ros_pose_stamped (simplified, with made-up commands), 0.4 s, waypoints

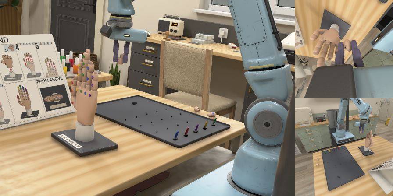R 517 67 259, 0 0 -100, -84 -54 0, 16. Base. Camera -269 901 466, 60 -75 -27, -76 -64 10
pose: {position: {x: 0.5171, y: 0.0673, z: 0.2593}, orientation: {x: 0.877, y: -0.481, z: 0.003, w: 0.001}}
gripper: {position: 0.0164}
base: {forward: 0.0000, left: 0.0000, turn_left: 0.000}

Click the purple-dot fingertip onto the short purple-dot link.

pose: {position: {x: 0.5213, y: 0.1557, z: 0.2743}, orientation: {x: 0.952, y: -0.307, z: 0.002, w: -0.002}}
gripper: {position: 0.0000}
base: {forward: 0.0000, left: 0.0002, turn_left: 0.000}
